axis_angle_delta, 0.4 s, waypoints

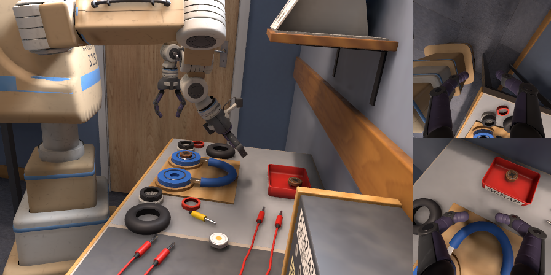R 496 -199 70, 62 -1 -78, -2 -100 0, 45, tips 0 -31 130, 0 30 131. L 372 232 60, 0 0 -100, 100 0 0, 51, tips 0 34 146, 0 -34 147. Base. Camera 133 -993 419, 29 89 -34, 96 -29 6

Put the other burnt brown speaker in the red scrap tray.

right position: -13.5 9.8 -1.3; rotation: 0.00 0.01 1.00 27.4; gripper: 4.5; thumb: 0.0 0.0 0.0; index: 0.0 0.0 0.0
left position: 0.0 0.0 0.0; gripper: 5.2; thumb: 0.0 0.0 0.0; index: 0.0 -0.1 0.0
